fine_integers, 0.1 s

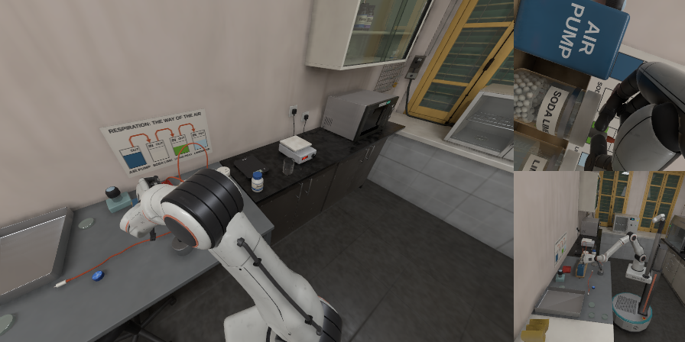R 724 342 151, 74 -58 -34, 62 78 4, 0, tips 24 52 154, 27 79 157, 9 64 89, -14 61 79, -32 60 72. Base. Camera 23 131 719, 75 -25 -62, -31 -95 0
72443,34196,15089,6650,18271,-4145,0,2379,5206,15438,2701,7863,15718,893,6363,8902,-1443,6138,7892,-3154,5951,7195,0,0,0

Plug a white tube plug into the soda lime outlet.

72352,34137,14678,6621,18308,-4212,42,2946,7304,14239,3013,5862,14474,891,6361,8912,-1479,6179,7914,-3100,5984,7174,4,-15,0
